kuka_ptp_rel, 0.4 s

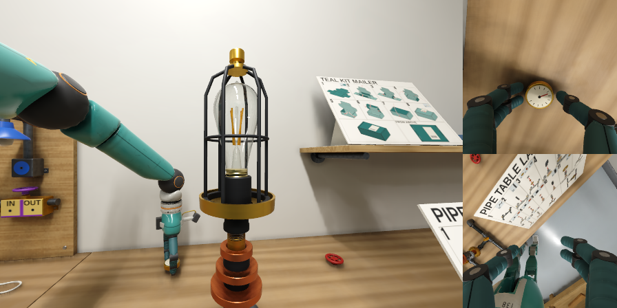R joints 110 65 -78 87 -69 100 -39, 477 -219 373, 0 0 -100, -5 -100 0, 66, tips 0 -42 146, 12 41 147, -12 41 147. L joints 87 62 -119 60 124 -53 58, 521 462 25, 0 0 -100, -56 -83 0, 51, tips 0 35 145, 12 -34 147, -12 -34 147. Torso joints 487. Base. Head 32 0. Camera 184 48 337, 85 53 0, 53 -85 0

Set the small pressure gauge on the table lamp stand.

R: GRIP(66.0)
L: GRIP(38.4)
L: SET_thumb({thumb_x 0.0, thumb_y -5.1, thumb_z 0.1})
L: SET_index({index_x 0.0, index_y 6.6, index_z 0.1})
L: SET_middle({middle_x 0.0, middle_y 6.6, middle_z 0.1})
